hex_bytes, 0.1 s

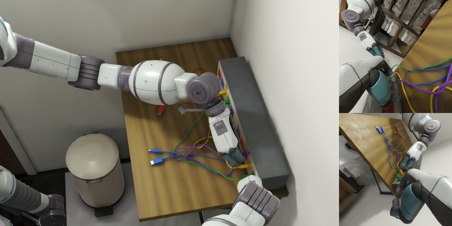R 253 1111 469, 46 88 -9, -17 19 97, 5, tips 24 40 133, 26 77 135, 9 54 93. L 203 1163 665, 46 88 -7, -17 17 97, 0, tips 26 -46 133, 28 -67 135, 9 -54 92. Base. Camera 1205, -1 81 59, 100 1 0

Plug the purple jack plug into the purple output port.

800800800800800800F588008008008008008008008008007E97FF80E800800800FFF8067E07EA80681D7E9800800800800800800
